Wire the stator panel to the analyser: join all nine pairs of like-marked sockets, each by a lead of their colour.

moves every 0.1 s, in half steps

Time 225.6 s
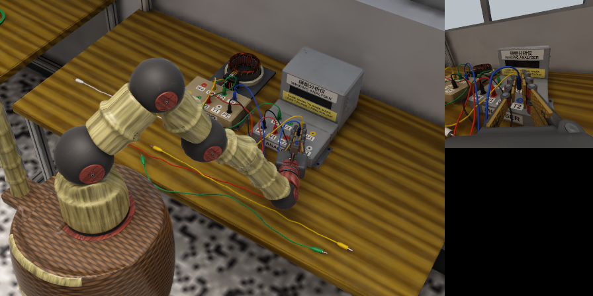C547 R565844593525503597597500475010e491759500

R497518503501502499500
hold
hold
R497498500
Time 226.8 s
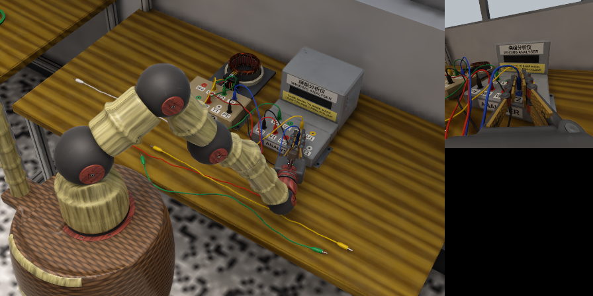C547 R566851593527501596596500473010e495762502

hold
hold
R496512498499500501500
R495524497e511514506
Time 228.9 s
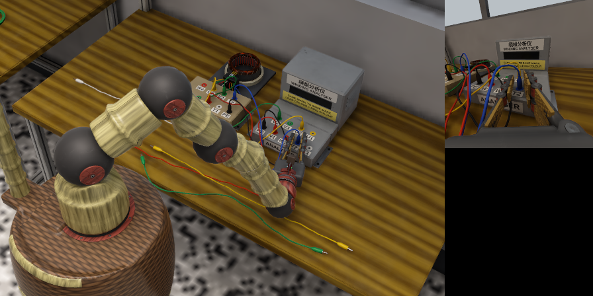C547 R565854593527502596596500473023e498763503

R486484461
R482466441492492497500
R478446434483484493500
R479426435478476490500
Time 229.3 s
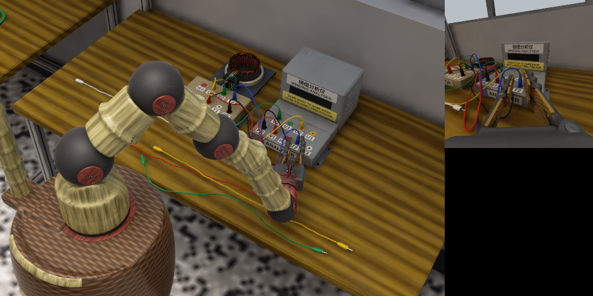C547 R562847581521508597598496480023e498753497

R479418441472470490500
R489416437467466487500
R500424425461462484505
R516448410458462484500
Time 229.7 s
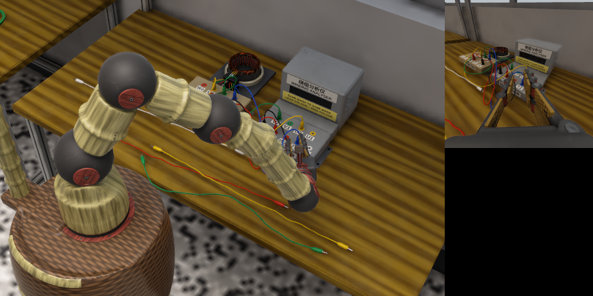C547 R560833569503527596599486501023e498729488

R531474400457462482500
R540502394456464483500
R547516393454466482500
R548522395454466479500
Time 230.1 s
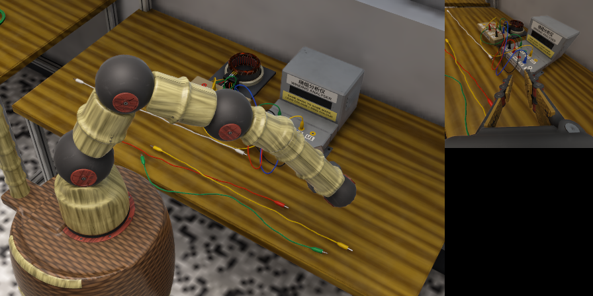C547 R569833546485559580592478533028e504720481

R547524396454468479500
R549522396453468478500
R549522396453470478500
R549524396453470475500
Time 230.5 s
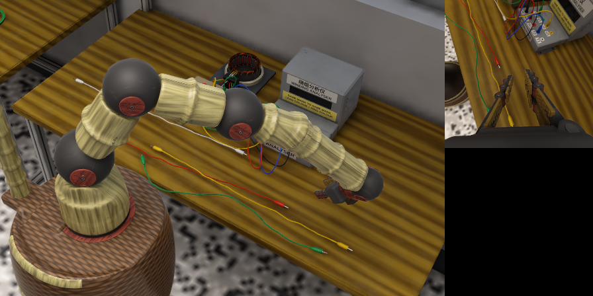C547 R579839525481582554579480558028e509717479

R547530396453472475500
R546542405453472475500
R541560414453472475500
R527572441455474476500
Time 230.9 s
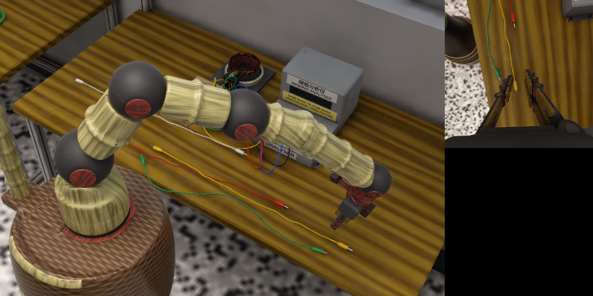C547 R588849506489597523563489577028e512718480

R514572468460476477500
R506558489468480480500
R500538497475484485500
R501516499485492489500
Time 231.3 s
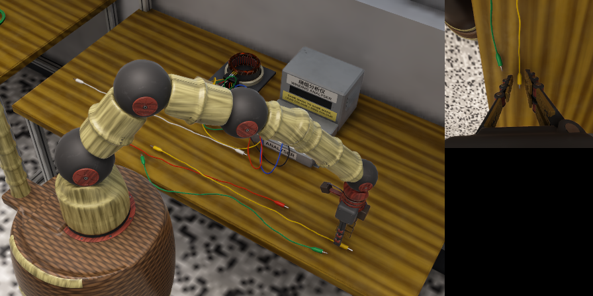C547 R590860504499600502552499586028e512723486

hold
R499498499497500497500
R497496500
hold
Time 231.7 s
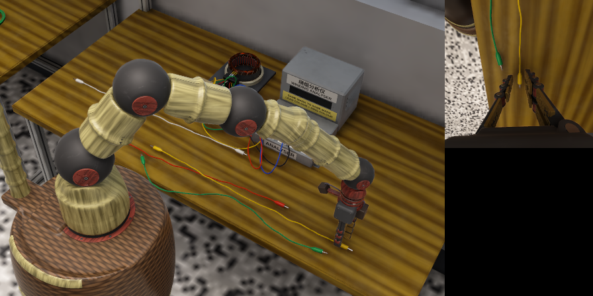C547 R590861503500600500551500586028e511723487

R497498500500500500492
R500510500500506500500
R501528501500512500500
R500536500500510500500
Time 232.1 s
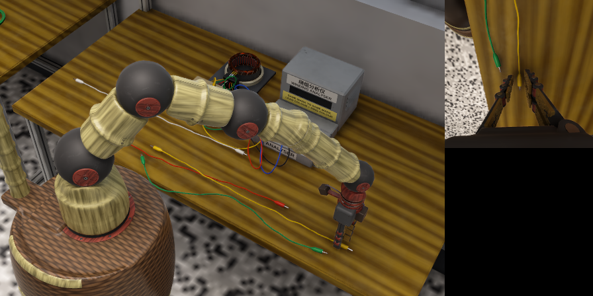C547 R590864504500600500555500584027e512726488

R500530500500504500473
R500516500
hold
R494504500
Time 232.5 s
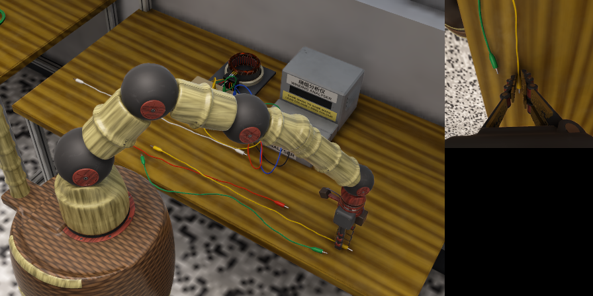C547 R591868504500600500556500583011e514729488

hold
hold
R494484500
R494462500503502500500
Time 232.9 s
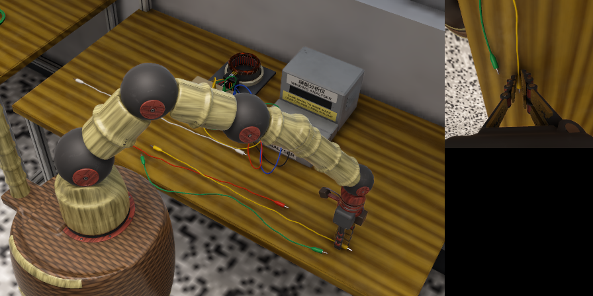C547 R591867504500600500556500583010e513729488

R497428503510506502500
R495406507519512507500
R495392518529520511500
R493392534537524515500
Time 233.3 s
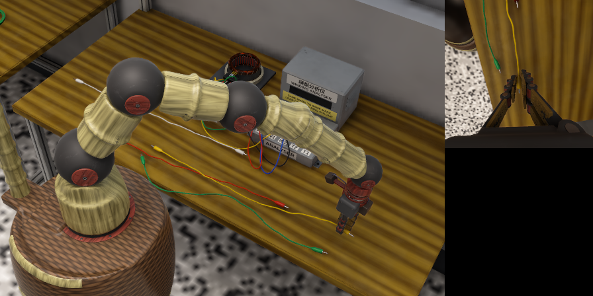C547 R590849506496599515565491576010e511717484

R491400559542526516500
R489414580546526518500
R485432597547528517500
R483448607547528517500
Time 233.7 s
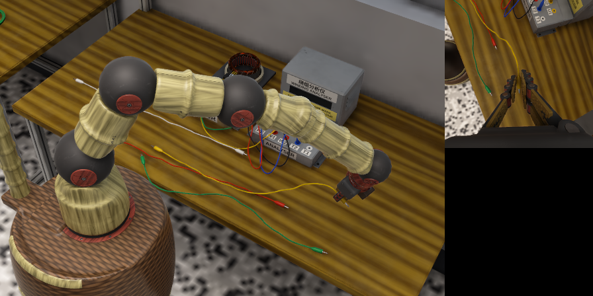C547 R588833523491589545579479557010e509710481

R481462611547530517500
R481472614549530518500
R481480614550530517500
R483480615549528515500
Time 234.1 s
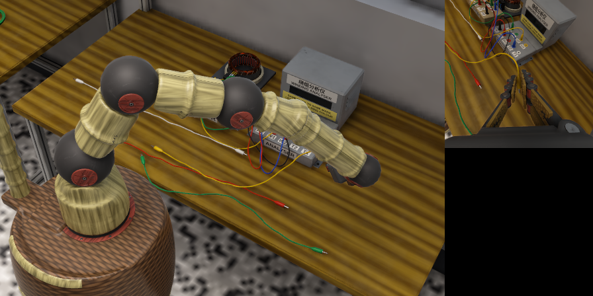C547 R585828546493569572591475532010e509713483

R483480615549530515500
R483480615547530517500
R481480614547530517500
R483480612547530514500
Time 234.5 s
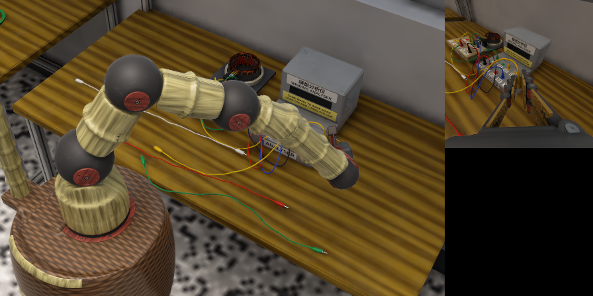C547 R582825567501546589597479509010e507720488

R483484612547530514500
R483488612546530515500
R484506608543528515500
R488530600539524513500
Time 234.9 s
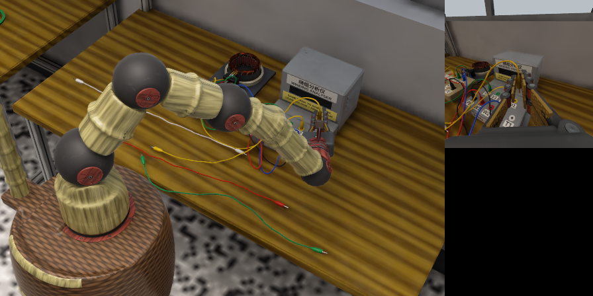C547 R579825592518515597598492483010e504731499

R492562577533520510500
R496584555525516507500
R497590532514510504500
R499578520
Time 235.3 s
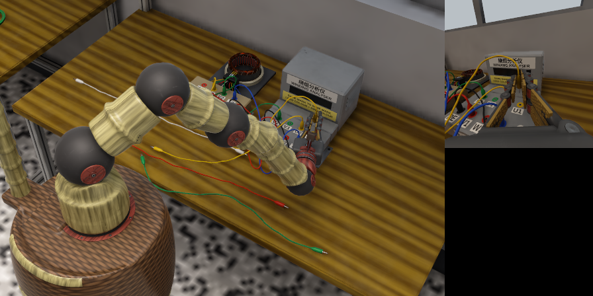C547 R579842603526501597597500474010e504754508

R500554508
R496534504500502500500
R496514501
R496504501e492520500
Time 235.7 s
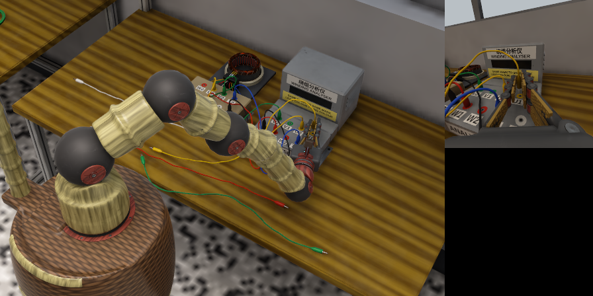C547 R579849604527501596596500473010e505763509

Re493514498
hold
R497494500500500500500
R497496500
R499502499
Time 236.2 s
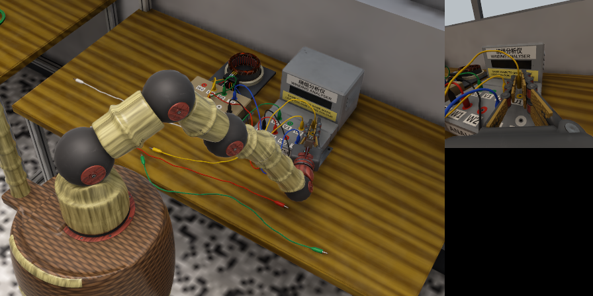C547 R579849604527502596596500473010e504764509

R499506499
R499508499
R497506500
R496506498
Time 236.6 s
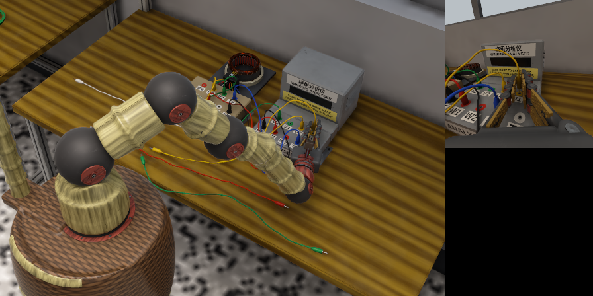C547 R579851604527501596596500473010e504766509

R496506498
Re508506506
hold
hold
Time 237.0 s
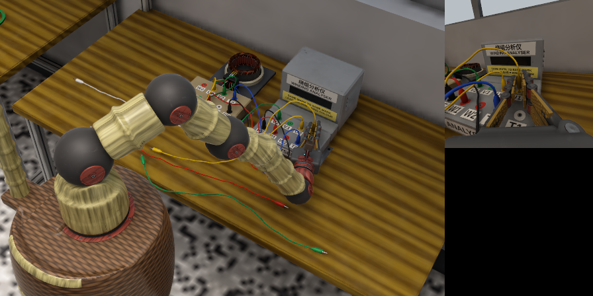C547 R579852604527501596596500473010e505766509

hold
R494514500
R492526497497500500500
R490538495494500503500
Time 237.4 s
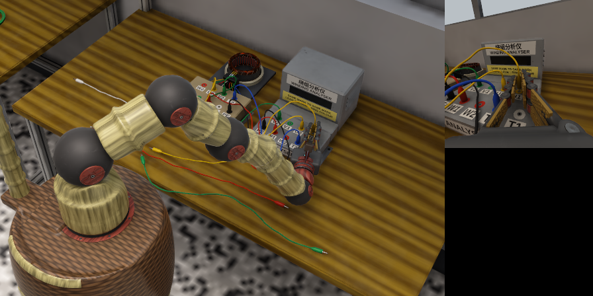C547 R579853604526500596596499474010e505768509

R488546492490500504500
R484556491487500506500
R482566489484502506500
R482568489
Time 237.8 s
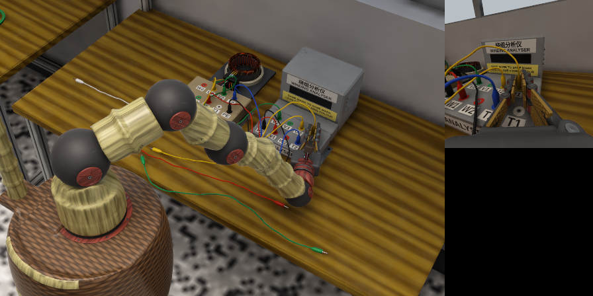C547 R579854604526500597597499474011e506771509

R484556491
R488526495493500507500
R494502500497500505500
R496496501498500504500
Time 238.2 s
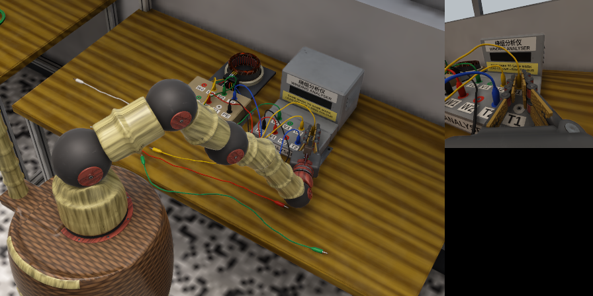C547 R579855604527501596596499473010e505770509

R496494501
hold
hold
R496494498500500503513
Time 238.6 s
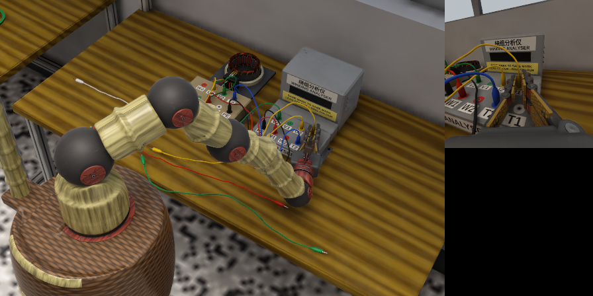C547 R579855604527501596596499473010e505769509

hold
hold
R496494498500500500500
hold
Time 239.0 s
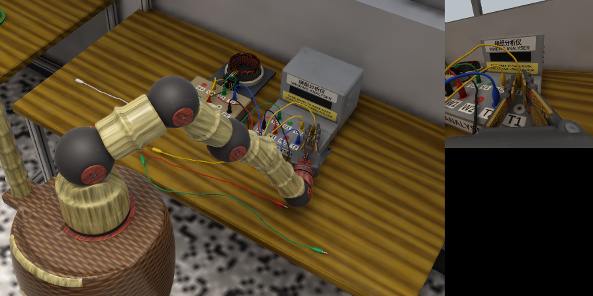C547 R579855604527501596596500473013e505769509

R496494498
hold
hold
hold
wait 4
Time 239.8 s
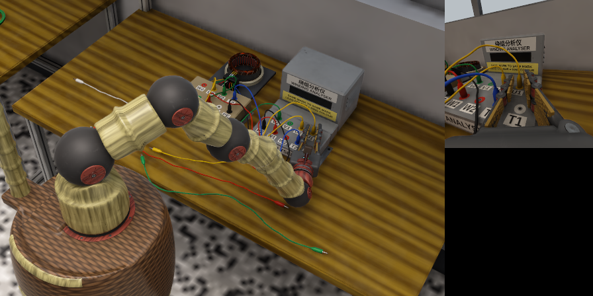C547 R579855604527502596596500473023e505768509

R493490480
R486484461
R482466441492494497500
R478450434481488493500
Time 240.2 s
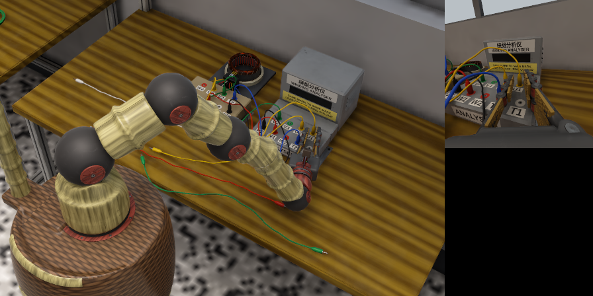C547 R577853597526503597597499474023e506762506

R481430437471480489500
R479426446465476488500
R474420456460472485500
R459424467454470485505
